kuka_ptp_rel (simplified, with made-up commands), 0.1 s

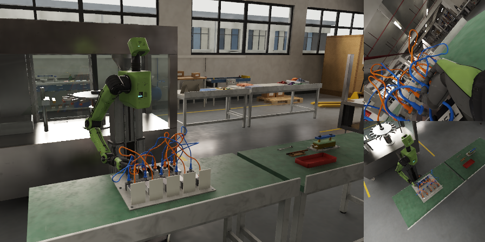R joints -37 15 93 35 99, 324 -194 950, 69 72 -3, 72 -69 4, 0, tips 18 36 106, 19 56 108, 7 45 63, -10 44 55. Torso joints 858. Base. Camera 1766 -1035 1629, -74 62 -24, 64 77 1

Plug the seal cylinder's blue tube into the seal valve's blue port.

PTP_REL {A1 0.11, A2 0.01, A3 -0.24, A4 0.13, A5 0.04}
GRIP(0.6)
